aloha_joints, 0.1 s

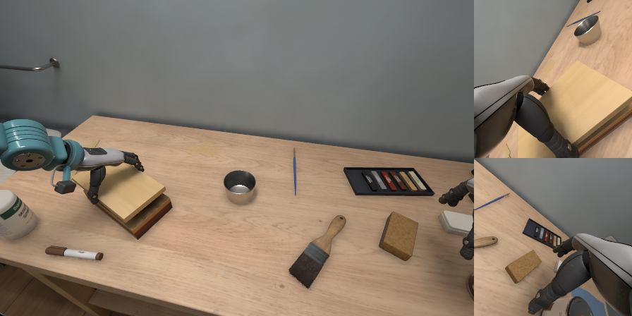R joints 51 49 -34 119 44 -93 44, 500 -261 164, 0 0 -100, 100 0 0, 96, tips 15 -12 123, 21 106 124, 4 106 125. L joints 19 110 -44 120 68 -20 27, 382 461 96, 2 8 -100, -98 21 0, 96, tips 15 18 120, 21 -113 119, 4 -112 123. Torso joints 347. Base. Head 22 41. Camera 133 31 531, 70 28 -66, 37 -93 0
[0.325, 1.917, -0.776, 2.101, 1.186, -0.341, 0.465, 1.00, 0.015, 0.018, 0.120, 0.021, -0.113, 0.119, 0.004, -0.112, 0.123, 0.883, 0.847, -0.598, 2.084, 0.766, -1.630, 0.767, 1.00, 0.015, -0.012, 0.123, 0.021, 0.106, 0.124, 0.004, 0.106, 0.125, 0.347, 0.000, 0.000, 0.000, 0.381, 0.723]

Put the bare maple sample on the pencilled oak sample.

[0.309, 1.886, -0.784, 2.074, 1.180, -0.318, 0.446, 1.00, 0.014, -0.006, 0.125, 0.020, -0.096, 0.124, 0.004, -0.096, 0.125, 0.883, 0.847, -0.599, 2.084, 0.766, -1.629, 0.767, 1.00, 0.015, -0.012, 0.123, 0.021, 0.106, 0.124, 0.004, 0.106, 0.125, 0.347, 0.000, 0.000, 0.000, 0.381, 0.723]
